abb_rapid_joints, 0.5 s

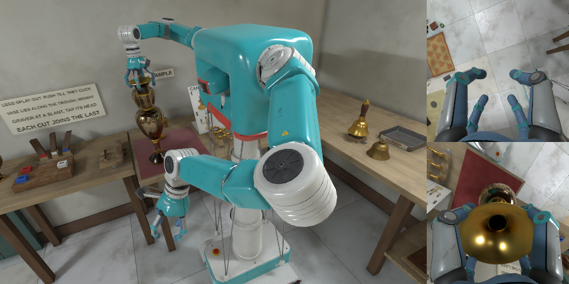R joints 52 93 -39 128 102 -92 68, 332 -371 417, 1 0 -100, 96 -30 1, 90, tips 0 -55 122, 46 0 121, 0 48 121, -47 0 121. L joints 49 68 -74 126 -135 69 14, 393 283 204, 34 -1 -94, 42 -90 16, 56, tips 0 35 123, 34 0 123, 0 -34 123, -34 0 123. Torso joints 598. Base. Camera 391 737 735, -27 -80 -53, -92 37 -9
T_ROB_R: MoveAbsJ [51.6,92.6,-39.0,128.4,101.7,-92.2,68.1], vmax, fine, tool0;
T_ROB_R: g_MoveTo 89.7;
T_ROB_R: Set_thumb [0.0,-55.2,122.4];
T_ROB_R: Set_index [46.3,0.0,120.7];
T_ROB_R: Set_middle [0.0,47.9,121.3];
T_ROB_R: Set_ring [-46.8,0.0,120.7];
T_ROB_L: MoveAbsJ [48.6,67.7,-74.3,126.1,-135.2,68.6,13.7], vmax, fine, tool0;
T_ROB_L: g_MoveTo 55.9;
T_ROB_L: Set_thumb [0.0,35.0,122.9];
T_ROB_L: Set_index [34.3,0.0,123.3];
T_ROB_L: Set_middle [0.0,-34.3,123.0];
T_ROB_L: Set_ring [-34.3,0.0,123.3];
Set_torso [597.5];
Set_base [0.0,0.0,0.0];

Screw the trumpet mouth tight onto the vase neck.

T_ROB_R: MoveAbsJ [51.9,92.8,-39.0,128.6,102.1,-92.4,72.2], vmax, fine, tool0;
T_ROB_R: g_MoveTo 85.4;
T_ROB_R: Set_thumb [0.0,-56.4,122.2];
T_ROB_R: Set_index [46.5,0.0,121.8];
T_ROB_R: Set_middle [0.0,48.1,122.3];
T_ROB_R: Set_ring [-47.0,0.0,121.8];
T_ROB_L: MoveAbsJ [48.6,67.8,-74.3,126.2,-135.2,68.7,13.7], vmax, fine, tool0;
T_ROB_L: g_MoveTo 56.0;
T_ROB_L: Set_thumb [0.0,35.1,122.9];
T_ROB_L: Set_index [34.2,0.0,123.4];
T_ROB_L: Set_middle [0.0,-33.9,123.3];
T_ROB_L: Set_ring [-34.2,0.0,123.4];
